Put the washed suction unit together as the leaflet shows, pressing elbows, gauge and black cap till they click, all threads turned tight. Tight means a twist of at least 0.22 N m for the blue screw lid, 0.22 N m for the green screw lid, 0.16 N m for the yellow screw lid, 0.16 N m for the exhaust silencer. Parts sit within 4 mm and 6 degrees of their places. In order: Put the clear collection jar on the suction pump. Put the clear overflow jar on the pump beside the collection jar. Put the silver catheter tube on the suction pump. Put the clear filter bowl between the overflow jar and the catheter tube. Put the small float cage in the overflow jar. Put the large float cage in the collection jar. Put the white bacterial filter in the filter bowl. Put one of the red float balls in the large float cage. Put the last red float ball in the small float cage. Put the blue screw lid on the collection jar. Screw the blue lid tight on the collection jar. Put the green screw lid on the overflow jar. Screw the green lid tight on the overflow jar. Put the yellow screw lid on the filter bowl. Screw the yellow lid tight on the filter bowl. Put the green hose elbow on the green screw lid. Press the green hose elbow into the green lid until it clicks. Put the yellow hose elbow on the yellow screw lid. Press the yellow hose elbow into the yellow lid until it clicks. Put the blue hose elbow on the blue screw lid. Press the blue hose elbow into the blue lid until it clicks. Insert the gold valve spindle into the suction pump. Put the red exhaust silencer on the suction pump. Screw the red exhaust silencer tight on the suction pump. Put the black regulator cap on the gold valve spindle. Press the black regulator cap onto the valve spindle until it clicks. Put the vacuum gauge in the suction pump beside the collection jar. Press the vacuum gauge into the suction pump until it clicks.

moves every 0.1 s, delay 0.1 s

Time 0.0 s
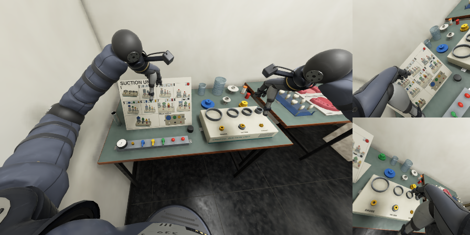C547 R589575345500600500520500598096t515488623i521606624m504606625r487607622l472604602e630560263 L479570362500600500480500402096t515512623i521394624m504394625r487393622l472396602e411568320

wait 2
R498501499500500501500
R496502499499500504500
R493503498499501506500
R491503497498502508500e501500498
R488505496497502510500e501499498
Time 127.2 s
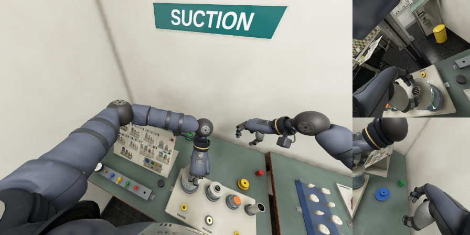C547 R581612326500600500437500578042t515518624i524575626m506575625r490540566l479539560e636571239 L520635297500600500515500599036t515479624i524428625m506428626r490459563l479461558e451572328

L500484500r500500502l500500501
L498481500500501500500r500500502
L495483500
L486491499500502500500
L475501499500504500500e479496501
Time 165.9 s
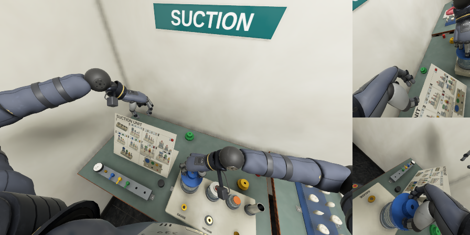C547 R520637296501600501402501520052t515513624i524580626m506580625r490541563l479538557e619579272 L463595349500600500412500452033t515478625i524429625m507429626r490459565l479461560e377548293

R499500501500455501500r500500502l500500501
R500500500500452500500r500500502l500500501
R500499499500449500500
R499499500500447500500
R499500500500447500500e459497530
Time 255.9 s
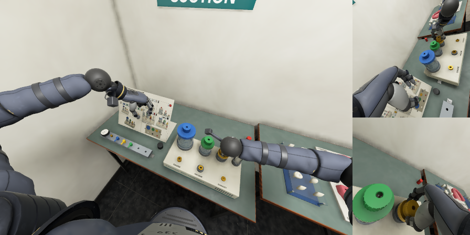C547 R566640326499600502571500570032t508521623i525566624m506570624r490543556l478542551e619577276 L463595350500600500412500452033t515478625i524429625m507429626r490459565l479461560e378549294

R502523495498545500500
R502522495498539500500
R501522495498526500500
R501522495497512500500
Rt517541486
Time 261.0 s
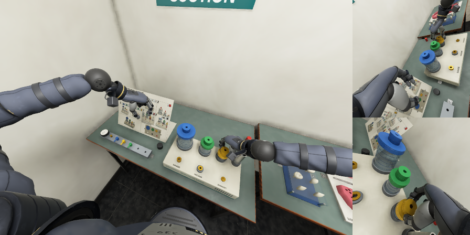C547 R566639325499600501475499597033t515523623i524571625m505571624r490540564l479539557e632552262 L463595349500600500412500452033t515478625i524429625m507429626r490459565l479461560e377549293

R501514500r500500497l500500498
R501517500t504539484r500500497l500500498
R501518499
R502519499r500501497l500501498
R502520499
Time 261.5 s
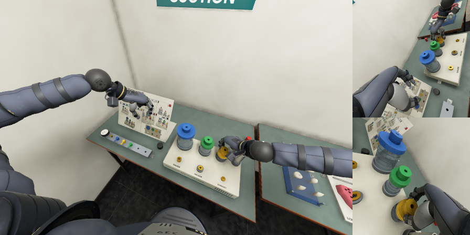C547 R566640326499600502475498597033t515522624i524570624m505569623r491540560l479539554e632553263 L463595349500600500412500453033t515478625i524429625m507429626r490459565l479461560e377549294

R502521499498502499500
R502522499498514500500i497482495r499501499l500501499
R502522500498529500500
R504522500498540500500
R505522500499546500500r500501499l500501499
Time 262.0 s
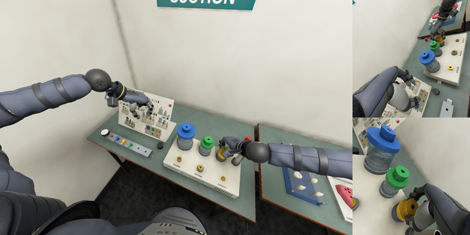C547 R565640326500600501495499600032t508522623i524568624m506570623r490541557l478541552e631557266 L463595350500600500412500452033t515478625i524429625m507429626r490459565l479461560e378549294

R506522500499549501500
R507522499499549501500
R508522498498549500500t517539486i497486496r500501499
R508523497498550500500 L504501504
R508523496498549500500
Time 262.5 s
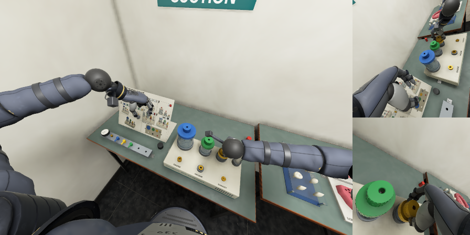C547 R566640327500600502572499570030t500523621i525565623m506570623r490542556l478542551e620571278 L463595350500600500412500452033t515478625i524429625m507429626r490459565l479461560e378549294

R507523495498544501500
R506523495498536501500
R505523495498521500500
R505523495498508500500
R504523494 L502500502
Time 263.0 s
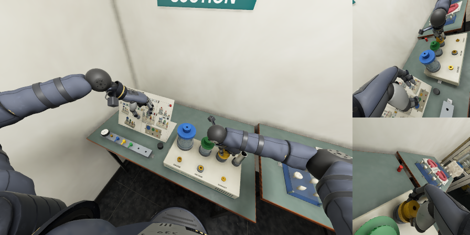C547 R567640327500600502599499510028t496523620i525564623m507569623r490543556l478542551e610581284 L464595350500600500412500452033t515478625i524429625m507429626r490459565l479461560e378549294

hold
hold
R503501501499500501500t520537488i497489497m499484495
R501499498498501501500t510519497i498495499m499492498e500495503
R500499495t496500499i500498499m500499499e500491504
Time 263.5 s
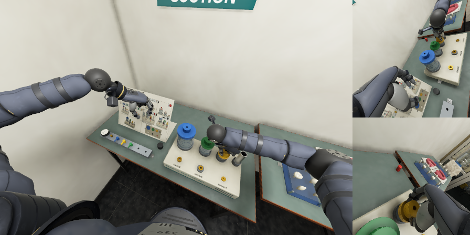C547 R567639326500600501600500509030t500523621i525565624m506570624r490543556l478542551e609581284 L463595349500600500412500453033t515478625i524429625m507429626r490459565l479461560e378549293

R499498494t494499499i500499499m501500499e501490503
Rt496498499i500501499m501501499e500492503
Rt499498499i500503500m500503500 L500501499
Rt505491501i500511502m500509501r500499502l500499502e499492504 L500501500
Rt512492502i499514502m500511501r500499503l500499503 L501501500
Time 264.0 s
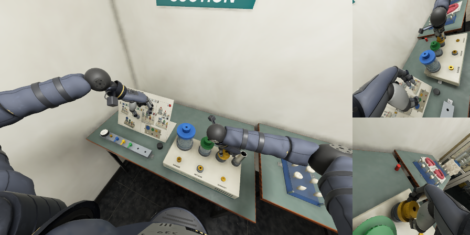C547 R566639324500600501600500508034t496520621i525566623m507572623r490543556l478542551e609577285 L463595349500600500412500452033t515478625i524429625m507429626r490459565l479461560e377549293

Rt514495503m500506501r500498507l501498506
Rt511499502i499504500m500500501r500499506l500499504
Rt507501501l500500503
R500499500m500499500r500500502l500500502 L499501500t500498500m500501500
R500492500r500500502e501491503 L492508501500503500500t500494499i499503500m500503499l500499499
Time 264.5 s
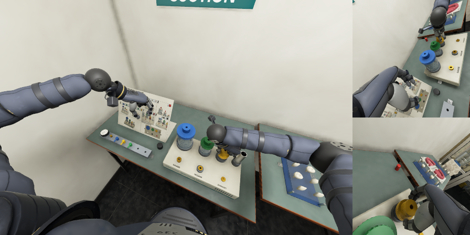C547 R566639324500600501600500508053t512512624i524580625m507581625r490540563l478540556e609575285 L463595349500600500412500452033t515478625i524429625m507429626r490459565l479461560e377549293

R500485500t501501501r500500502e501482506 L483516501500507500500t500499500i499502500m500502500l500499500
R500480500r500500502l501500501e502477506 L473526501500512500500i500501500
R500479500t501500500e501475506 L467532501500516500500
R500478500500499500500i500500501e502472505 L466536501500518500500
R501476501500497500500l500499501e502470504 L468537501500519500500
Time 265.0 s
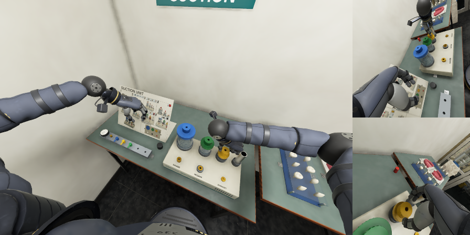C547 R566632324500600501600500508051t514514625i524580625m507580625r490540566l479540559e610566288 L455603350500600500406500465029t515475625i524431625m507431625r490459566l479461559e374551288

R505471503499492500500e505465500 L471537501500519500500
R509467505499488500500e509456495 L473537501500519500500e501503502
R514465507500485500500e513455488 L475538501501520500500e506511509
R518465508500483500500e517466481 L477540501501520500500
R519467510500482500500e519477477 L480543501500519500500
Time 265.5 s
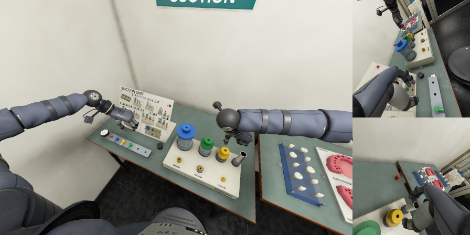C547 R569615326500600501597500525052t515513624i524580626m507580625r490540566l479539560e614546286 L437626351500600500400500502030t515476625i524431625m507431626r490459566l479461560e375556289

R520470511500482500500e519481475 L483544501500519501500
R521472512500482500500e518485474 L487545501500518501500
R522472512500483500500 L491542501501516500500
R523473512500483499500 L494534500501512500500
R523473512500482499500 L497523500500507500500
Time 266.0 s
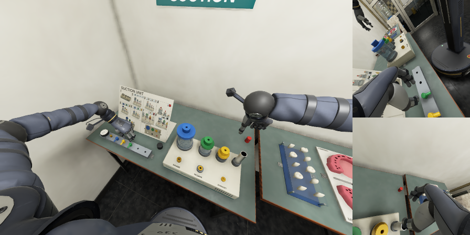C547 R580598332499600500584500555052t515513624i524580626m507580625r490540566l478539560e624535272 L429649351500600500406500535030t515476625i524431625m507431626r490459566l479461560e383565298

R524473513500482500500 L499511500500503501500
R525473513500483500500
R525474513500484500500 L501500499
R523476512500486500500
R519481510500489500500
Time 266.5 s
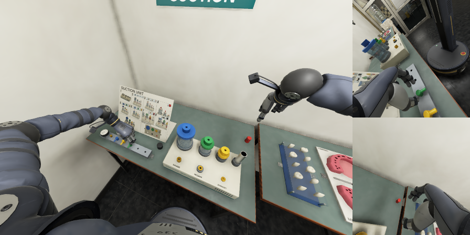C547 R593584339500600500562500578052t515513624i524580626m507580625r490540566l479539560e631534258 L428655351500600500409500541030t515476625i524431625m507431626r490459566l479461560e385569300

R513486507501492500500
R507493504
hold
hold
hold
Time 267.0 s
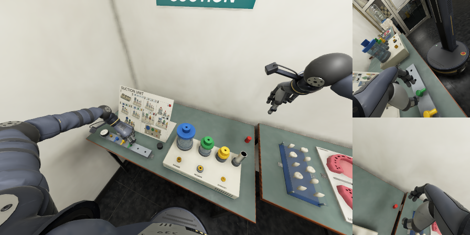C547 R599577343500600500552500585052t515513624i524580626m507580625r490540566l479539560e633534254 L428655351500600500409500541030t515476625i524431625m507431626r490459566l479461560e385569300

hold
L499510501
L499519501
L500522500
L500519500
L500511500
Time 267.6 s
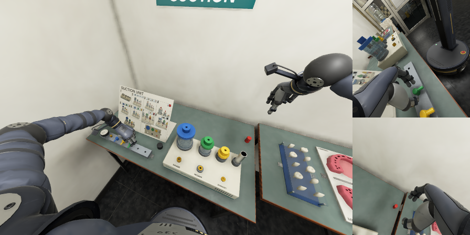C547 R599577343500600500552500585052t515513624i524580626m507580625r490540566l479539560e633534254 L427661351500600499409500541030t515476625i524431625m507431626r490459566l479461560e388572301

Le502499502
hold
hold
Lt500495500i500504500m500505500
Lt500494500i500505500
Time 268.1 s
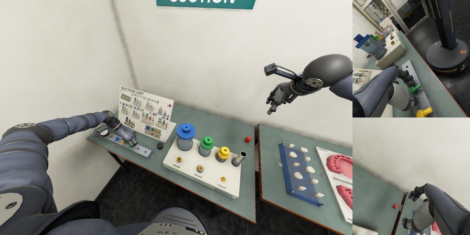C547 R599578343500600500552500585052t515513624i524580626m507580625r490540566l479539560e633534254 L428664351500600500409500541030t515476625i524431625m507431626r490459566l479461560e389573302

Lt500494500i500505500m500506500
L500500500t500495500i500505500m500506500
Lt500495500i500505500m500506500
Lt500495500i500505500m500506500
Lt499500500i500505500m500501500
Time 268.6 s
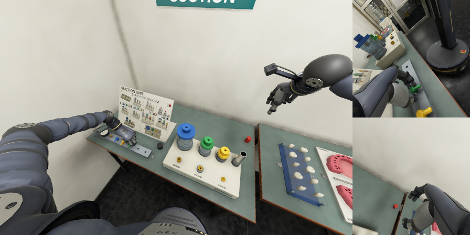C547 R599578343500600500552500585052t515513624i524580626m507580625r490540566l478539560e633534254 L428665351500600500409500541014t515468625i524438625m507439626r490459566l479461560e389574302

Li500505500
Lt500496499i499501500m500503499
Lt501490498i499501499m500505498r500500499l500500499
L500499500r500500497l500500497
L500494500t501492498i500502499
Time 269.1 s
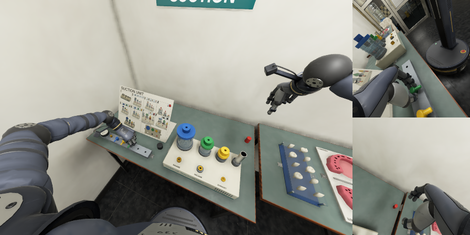C547 R599578343500600500552500585052t515513624i524580626m507580625r490540566l478539560e633534254 L428664351500600500409500541011t515468625i524442626m507441626r490459565l479461559e389573302

L500488500m499505498r500500497l501500497
L500484500500500499500r500500497l501499498
L501482499i499503499l500499498
L508479496r500499498l500499498
L516476492
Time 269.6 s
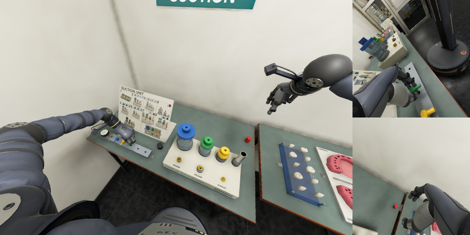C547 R599578343500600500552500585052t515513624i524580626m507580625r490540566l478539560e633534254 L428658351500600500409500541011t515467625i524441625m506441626r490459561l479460555e387571301

L527473486t500492498r500499499
L536472482e492485495
L540473480r500500499e495486498
L541475479l500500499
L542476478m500506498
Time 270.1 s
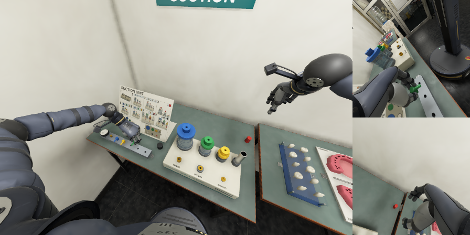C547 R599577343500600500552500585052t515513624i524580626m507580625r490540566l479539560e633534254 L443644343500600500409500541011t515467625i524441625m506441626r490458559l479459554e382563298

L543477479
L543477480i499504499r499499499
L544478481t500491498e510495513
L545479482e514494517
L546479484500500500500t500491497e518496520
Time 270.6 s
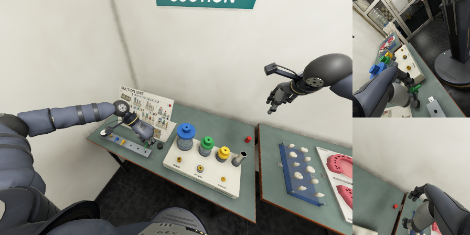C547 R599577343500600500552500585052t515513624i524580626m507580625r490540566l479539560e633534254 L466631332500600500409500541011t515467625i523442625m506441626r490458558l478459553e385561301

L547479487e522495523
L547480490
L548481494
L549482497
L550483501e539495526
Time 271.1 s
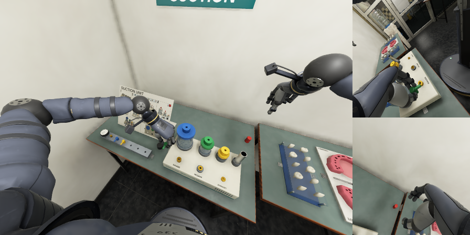C547 R599577343500600500552500585052t515513624i524580626m507580625r490540566l479539560e633534254 L491621326500600500409500541011t515467625i523442626m506441626r490458558l478459553e397558314

L551484503e543492525
L550486507e545494522
L550487510e547495519
L550489513e549496516
L549491513e547498512
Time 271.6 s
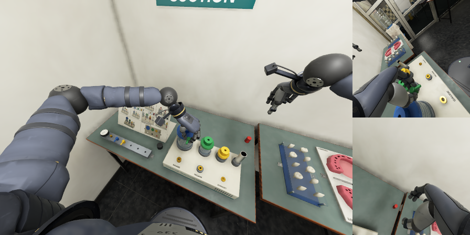C547 R599577343500600500552500585052t515513624i524580626m507580625r490540566l479539560e633534254 L519612328500600500409500541011t515467625i523442626m506441626r490458558l478459553e421555326

L546494512e544501508
L541499510e541502505
L529505507e529505502
L516509504e518504501
L506507502e507504500
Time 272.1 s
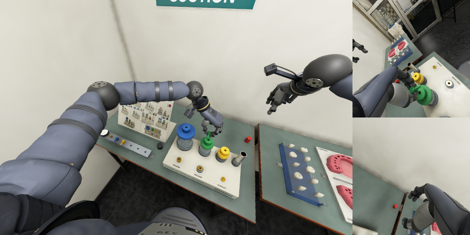C547 R599578343500600500552500585052t515513624i524580626m507580625r490540566l479539560e633534254 L541611333500600499409500541010t515467625i523442626m506441626r490458558l478459553e444556330

Le501501500
hold
hold
hold
hold
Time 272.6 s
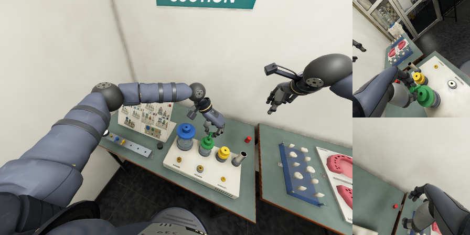C547 R599578343500600500552500585052t515513624i524580626m507580625r490540566l479539560e633534254 L543613334500600500409500541010t515467625i523442626m506441626r490458558l478459553e446556330

L499501500500500499500
L498502500499499498500
L498503500498499498500
L499503500498499498500
L500504499
